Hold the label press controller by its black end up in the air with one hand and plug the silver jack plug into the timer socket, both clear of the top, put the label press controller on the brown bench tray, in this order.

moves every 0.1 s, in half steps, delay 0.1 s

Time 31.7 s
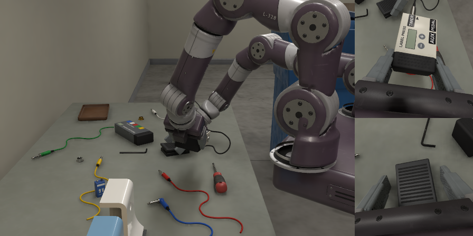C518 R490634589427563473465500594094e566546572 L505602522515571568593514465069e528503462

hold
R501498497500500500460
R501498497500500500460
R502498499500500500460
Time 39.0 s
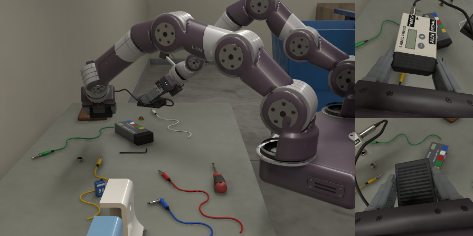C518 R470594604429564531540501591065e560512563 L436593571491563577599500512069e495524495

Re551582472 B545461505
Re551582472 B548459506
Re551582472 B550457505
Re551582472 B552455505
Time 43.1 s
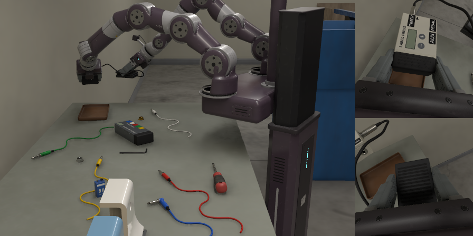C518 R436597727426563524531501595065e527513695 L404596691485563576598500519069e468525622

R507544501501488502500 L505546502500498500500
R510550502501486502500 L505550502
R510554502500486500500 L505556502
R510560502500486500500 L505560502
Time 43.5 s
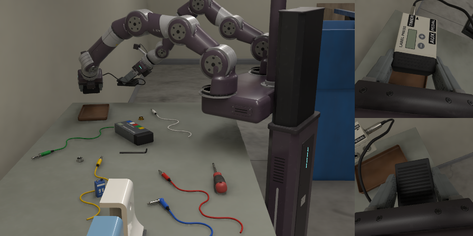C518 R437607727425563518523500597065e524519699 L405607691484563576598500520069e466532623

R508556503501486502500 L505558502
R508552503501488502500 L506552499501498502500
R507546501501492502500 L504546500
R507540501501494502500 L504542500
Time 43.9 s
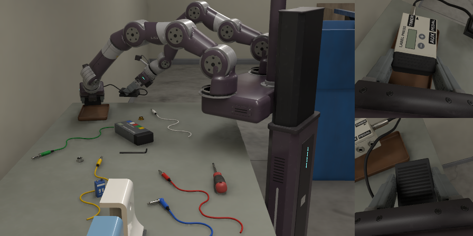C518 R438621728423563510513500599065e521529704 L405620692484563576598500520069e464541625

R506538499 L504536500
R504532500 L504530498
R504524498 L504524498
R502516499 L502518499
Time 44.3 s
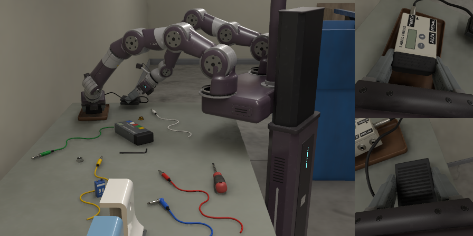C518 R439630728423563508510500599065e519536707 L405629692484563576598500521069e463548626

R502510499 L502510499
R504508500 L504506498
R504504500 L502504499
R502502499 L502504499
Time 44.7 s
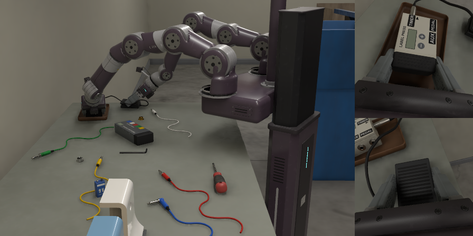C518 R439633728423563508510500599065e518539707 L405632692484563576598500521069e463551626

R500502500
L502506499
hold
R502498499
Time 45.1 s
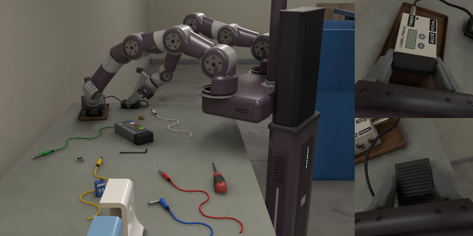C518 R439634728423563508510500599065e518540707 L405632692484562576598500521069e463551626

hold
R502500499 L502504499
R502502499 L502500499
R502504499
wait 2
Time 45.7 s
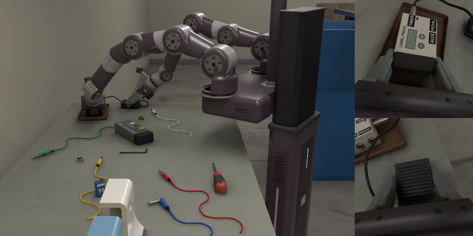C518 R439634728423563508510500599065e518540707 L405632692484563576598500521069e463551626

R502504499500500500517 L503502501499500498516
hold
hold
L504496498
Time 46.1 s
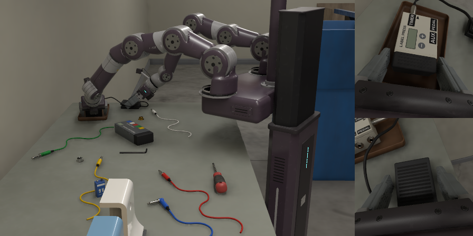C518 R438635728423563508510500599082e518540707 L405633692484563576598500521085e462552626

hold
hold
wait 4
L504498500
hold
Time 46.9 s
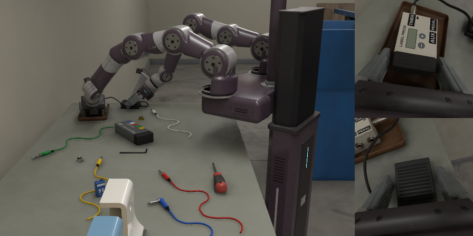C518 R438635728423563508510500599082e518540707 L405633692484563576598500521085e463551626

hold
hold
R511474499 L506476486
R519448497 L509452473
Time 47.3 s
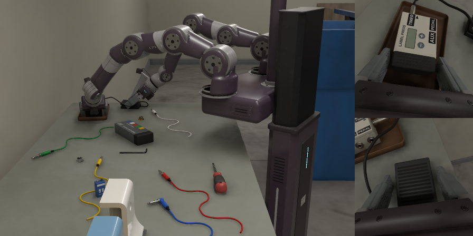C518 R439634728423563508510500599082e518540707 L406633692484563576598500521085e463551626

R523420497 L512426462
R523406497 L513412460
R521400498 L511406460500500500500
R517404498 L509408466
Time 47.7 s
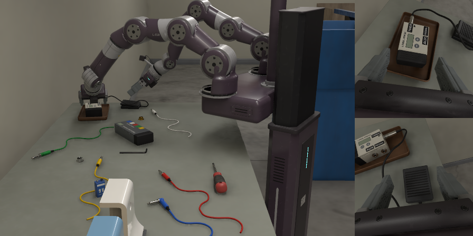C518 R443617727423563508510500599082e523526706 L407617684483563576598500521085e465537621

R512420498 L508424476
R509442500 L505444484
R504470500 L503470494
R501488502 L504488498
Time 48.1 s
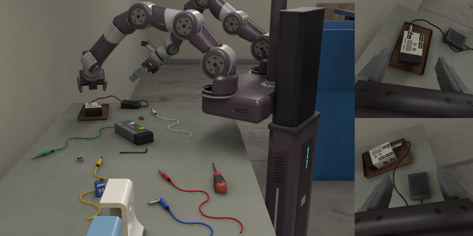C518 R445602727423563508510500599082e530513703 L408602679483563576598500521085e469524617

hold
hold
R504498498
hold
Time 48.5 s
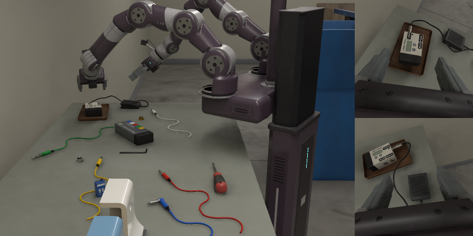C518 R445601728423563508510500599082e531512702 L409602679484563576598500521085e470523616

hold
hold
hold
hold
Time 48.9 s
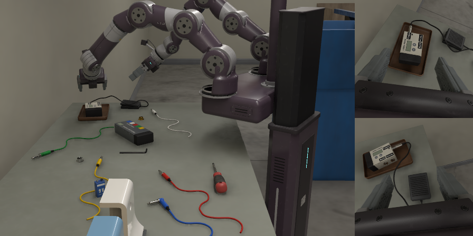C518 R445601727423563508510500599082e531512702 L409602679484563576598500521085e470523616

hold
hold
hold
hold
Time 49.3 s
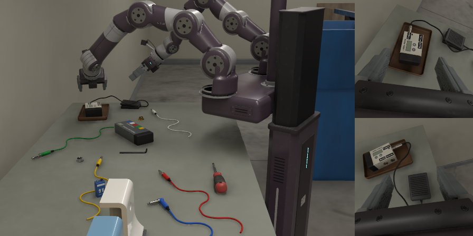C518 R445601727423563508510500599082e531512702 L409602679484563576598500521085e470523616

done
